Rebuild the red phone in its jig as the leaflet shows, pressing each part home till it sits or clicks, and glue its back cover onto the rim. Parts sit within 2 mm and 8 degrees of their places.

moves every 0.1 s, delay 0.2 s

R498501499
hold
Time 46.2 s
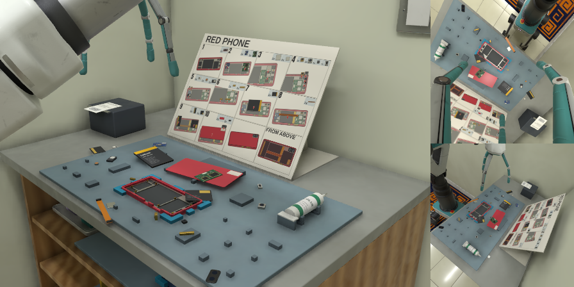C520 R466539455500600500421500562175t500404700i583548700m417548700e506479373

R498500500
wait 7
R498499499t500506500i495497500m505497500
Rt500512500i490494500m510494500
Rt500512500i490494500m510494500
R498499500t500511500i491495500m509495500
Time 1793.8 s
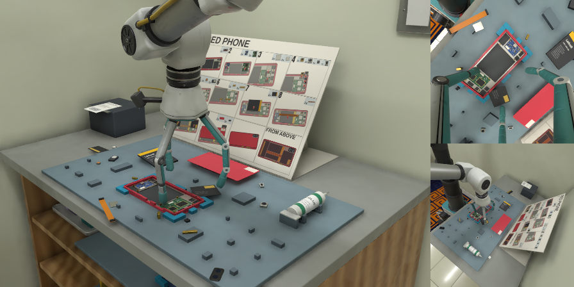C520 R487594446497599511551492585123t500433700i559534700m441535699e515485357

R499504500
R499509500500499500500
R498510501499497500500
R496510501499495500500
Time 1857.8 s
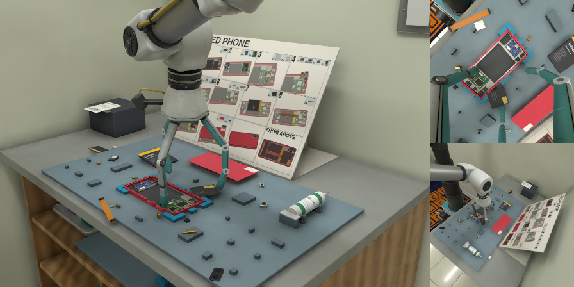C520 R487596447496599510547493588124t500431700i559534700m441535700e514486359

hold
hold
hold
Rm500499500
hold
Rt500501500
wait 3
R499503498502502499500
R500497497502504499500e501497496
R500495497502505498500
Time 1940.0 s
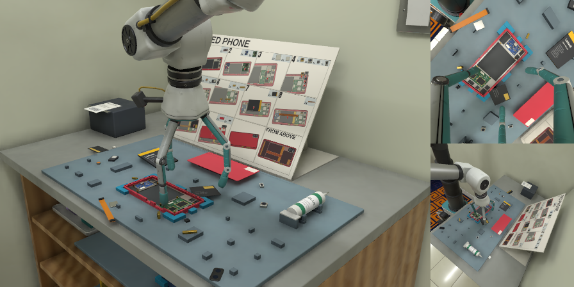C520 R488594446497599512551491585124t500431700i559534700m441534700e515485356

R498509500
R497509501499497500500
R496507502499495500500
R496506501500495500500
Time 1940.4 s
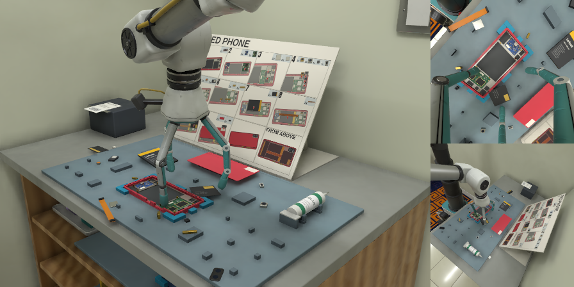C520 R488595446497599512551491585124t500431700i559534700m441534700e515485357

Rt500501500
hold
hold
hold
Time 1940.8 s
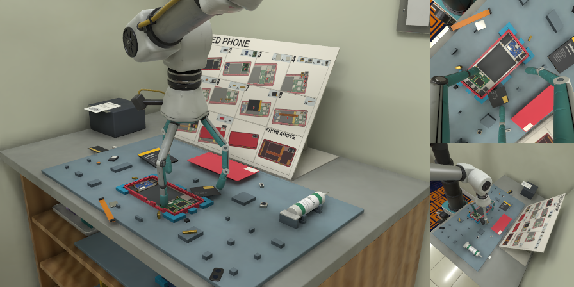C520 R487596446496599510547493588124t500432699i559534700m441534700e515485359

hold
hold
hold
hold
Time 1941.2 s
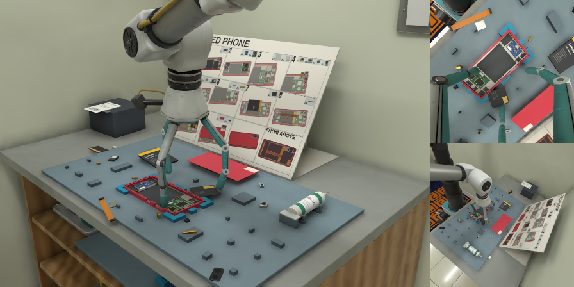C520 R487596446496599510547493588124t500432699i559534700m441534700e515485359

hold
hold
hold
hold
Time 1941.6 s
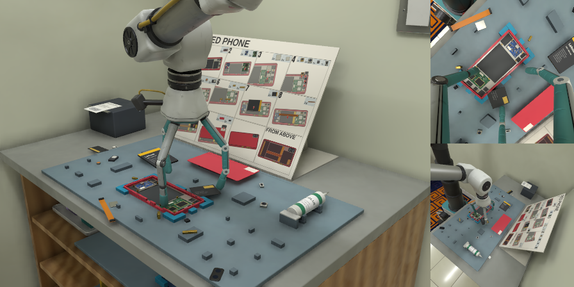C520 R487596446496599510547493588124t500432699i559534700m441534700e515485359

hold
hold
hold
hold
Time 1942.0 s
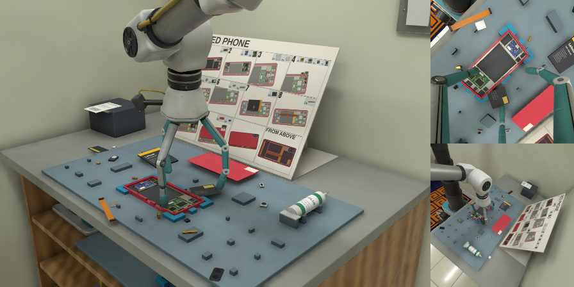C520 R487596446496599510547493588124t500431699i559534700m440534700e515485359

hold
Rt500501501m501500500
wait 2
R499504499
R500499498502503499500
R501494497502506498500m500499500
R501494497
R500495498
Rt500499500
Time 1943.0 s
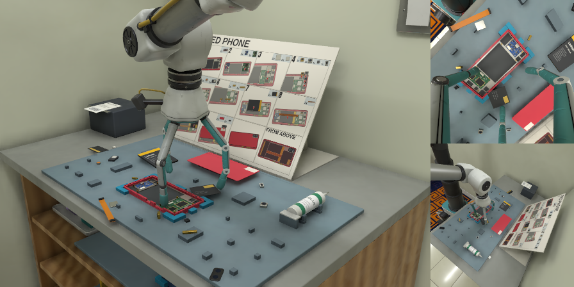C520 R488595446496599511549492587123t500432700i559534700m441534699e515485358

hold
R499505500t500499499
R498509500500500501500
R497510501500497501500
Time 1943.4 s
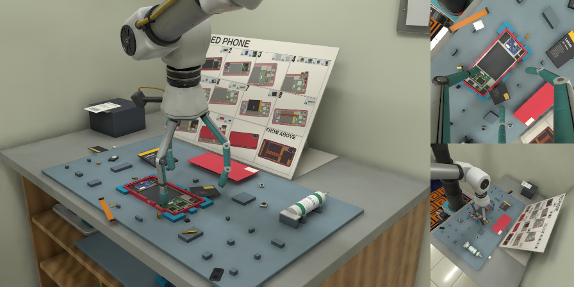C520 R488594446498599512551491585124t500432700i559534700m441534699e515484356

R496507502500495501500
R496505501500495500500
Rt500501501
hold
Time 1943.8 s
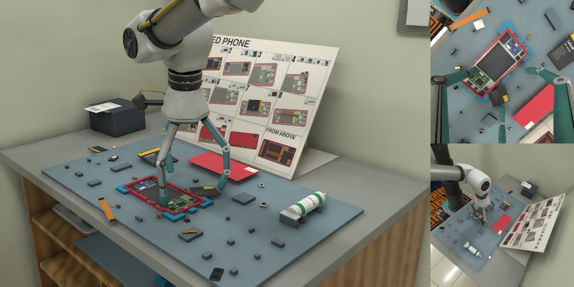C520 R488596446496599511548492587124t500430699i559534700m441534699e515485357

hold
Rt500501501
Rt500501501
hold
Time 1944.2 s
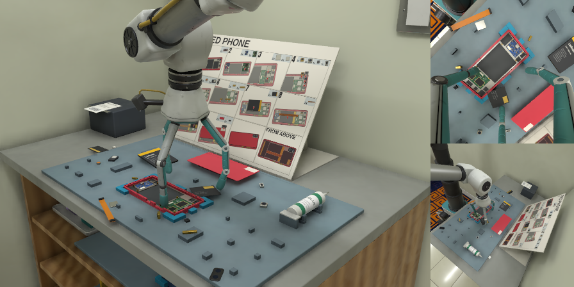C520 R487596446496599510547493588124t500431699i559534700m441534699e515485358

hold
hold
hold
hold
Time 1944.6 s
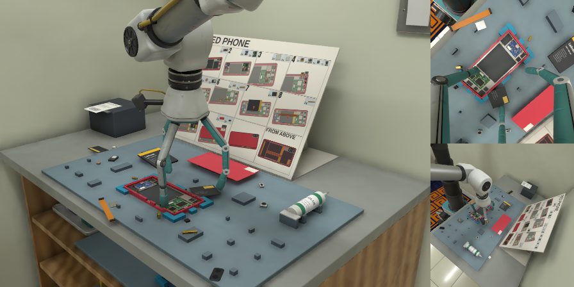C520 R487596446495599510547493588124t500431700i559534700m441534699e515485359

hold
hold
hold
hold
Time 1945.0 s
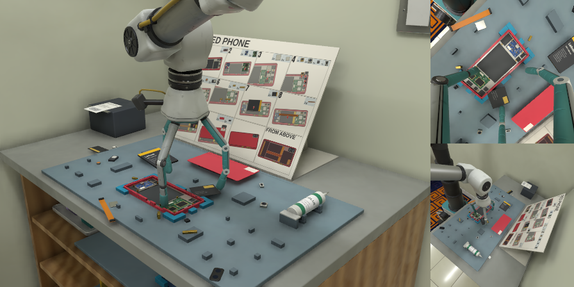C520 R487596446495599510547493588124t500431700i559534700m441534699e515485359

hold
hold
Rt500502500m500501500
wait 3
Rm501499500
R499503499t500501501
R500499498502503499500
R501494498502505498500
R501494498502505498500
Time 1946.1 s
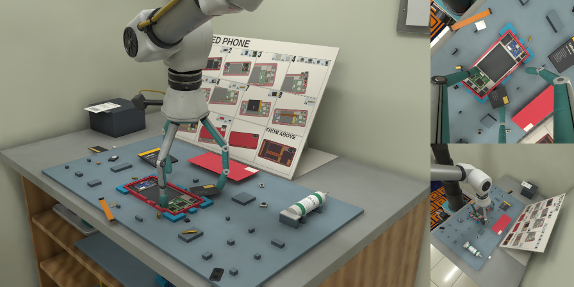C520 R487596446496599510547493588124t500432699i559534700m441535699e515485358

R500495498
Rt500499500
hold
R498505500
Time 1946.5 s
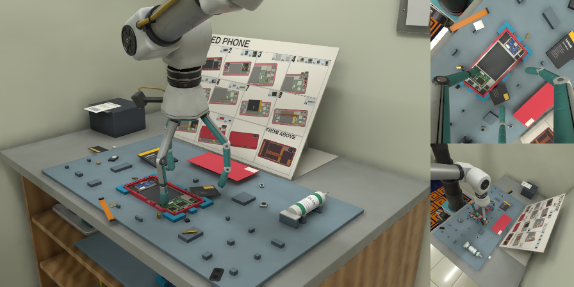C520 R488594446498599512551491586123t500433700i559534700m441534699e515485356

R498509500500500501500t500500499
R497510501499497501500
R496507501499495500500
R496505501500495500500
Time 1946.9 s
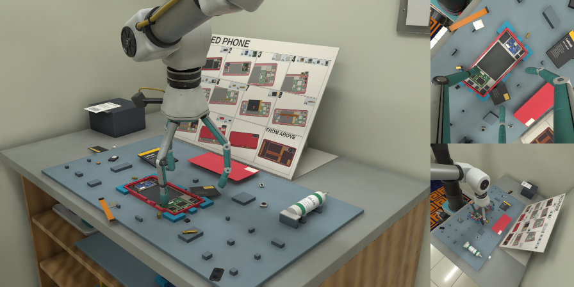C520 R488595446497599512551491585123t500432700i559534700m441534699e515485356

Rt500500501
hold
hold
hold
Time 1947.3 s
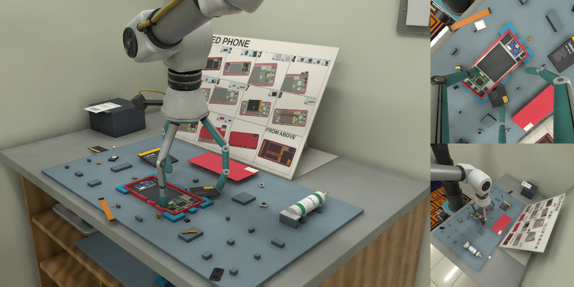C520 R487596446496599511547493588123t500432699i559534700m441534699e515485358

hold
hold
hold
hold
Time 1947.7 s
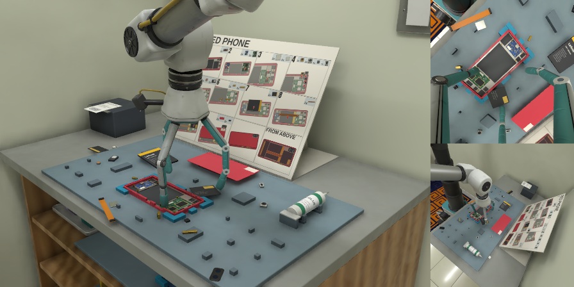C520 R487596446495599510547493588123t500432699i559534700m441534699e515485358

hold
hold
hold
hold
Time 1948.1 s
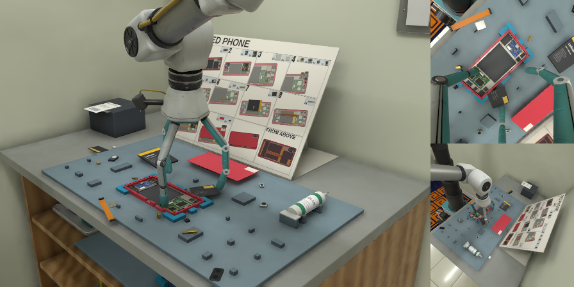C520 R487596446495599510547493588123t500432699i559534700m441534699e515485358

hold
Rm499500500
hold
hold
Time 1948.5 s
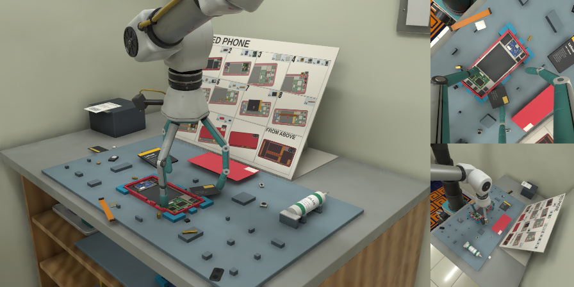C520 R487596446495599510547493588124t500432699i559534700m441534699e515485358

Rt500499501
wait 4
R499499498502503498500
R501495497502505498500
R501494497502505498500
R500495498t500500499
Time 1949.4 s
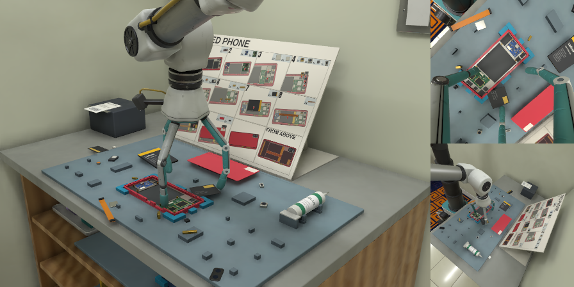C520 R487596446496599510547493588124t500432700i559534700m440534699e515485358

Rt500501499
R498500500
R498505500
R498509500500500501500
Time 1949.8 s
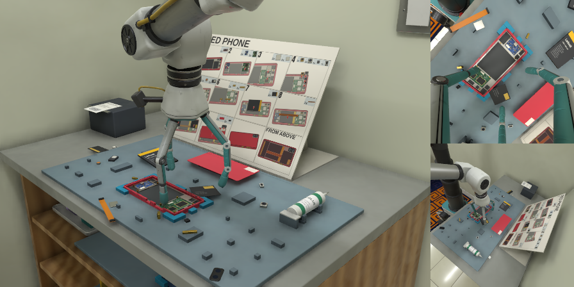C520 R488594446497599512551491585124t500431700i559534700m440534699e515485356

R497510500500497501500e500500507
R497507501500495500500
R497505501500495499500
R498505500500497499500
